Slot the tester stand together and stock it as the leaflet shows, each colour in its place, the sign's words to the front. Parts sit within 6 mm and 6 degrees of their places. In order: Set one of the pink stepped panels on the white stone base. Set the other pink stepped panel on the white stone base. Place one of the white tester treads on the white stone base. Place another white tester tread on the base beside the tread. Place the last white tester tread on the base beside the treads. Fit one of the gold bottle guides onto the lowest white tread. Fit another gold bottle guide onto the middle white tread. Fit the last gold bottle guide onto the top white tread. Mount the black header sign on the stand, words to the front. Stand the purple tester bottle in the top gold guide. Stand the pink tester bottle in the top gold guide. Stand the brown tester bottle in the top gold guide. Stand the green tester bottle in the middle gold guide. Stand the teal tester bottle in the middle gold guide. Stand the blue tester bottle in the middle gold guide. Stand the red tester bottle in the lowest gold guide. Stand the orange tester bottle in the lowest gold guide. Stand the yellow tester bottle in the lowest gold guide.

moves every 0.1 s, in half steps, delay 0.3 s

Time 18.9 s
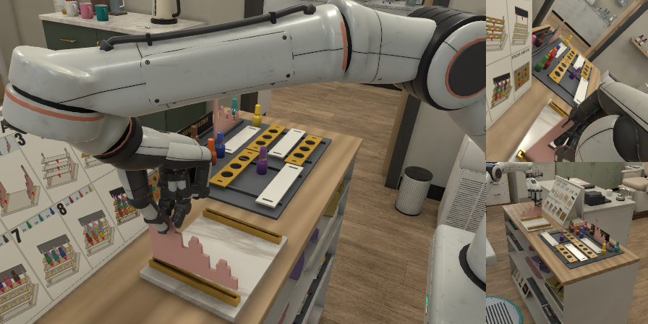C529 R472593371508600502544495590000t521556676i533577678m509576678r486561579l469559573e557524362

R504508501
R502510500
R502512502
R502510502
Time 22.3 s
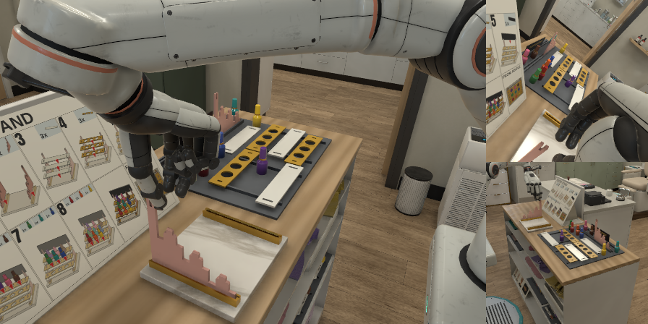C529 R473578374502600504544495590017t521547676i533586678m509586678r486557593l470555584e562518362

R510474588500472498500
R511486594500470500500
R511496602500472502500
R510502606502476502500
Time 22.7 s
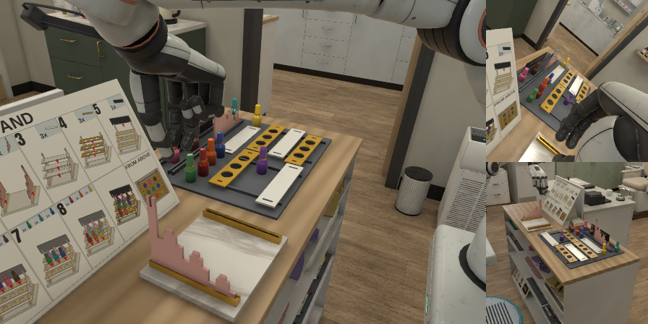C529 R474566389502600504535495594017t521547676i533586678m509586678r486557594l470555585e566512368

R510504608502478502500
R510504606500478502500
R510502606502476502500
R510502608502476502500
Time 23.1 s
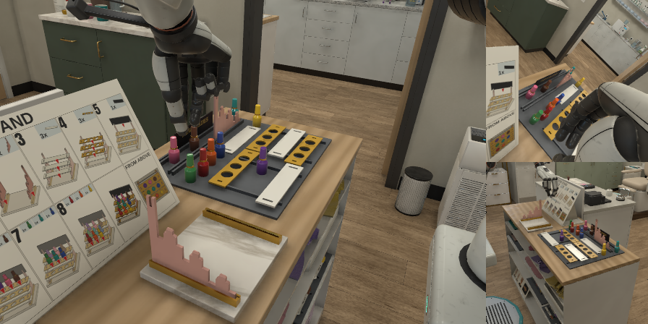C529 R475566412502600504515496599017t521547676i533586678m509586678r486557594l470555585e576504376

R510504608502478502500
R511504611502478502500
R512504607502476502500
R510504606502476502500
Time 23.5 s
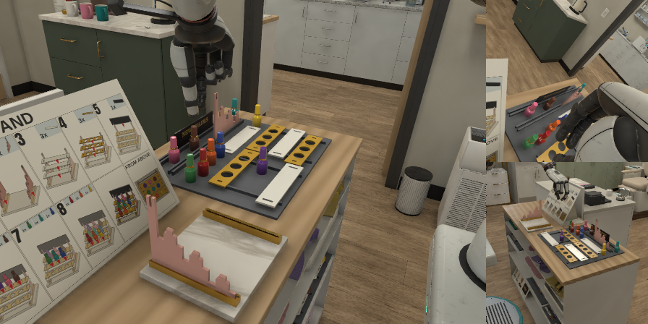C529 R476567435501600503497497600017t521547676i533586678m509586678r486557594l470555585e583500383

R510506608502478502500
R510506608500478502500
R511504611500478502500
R510504608501478504500
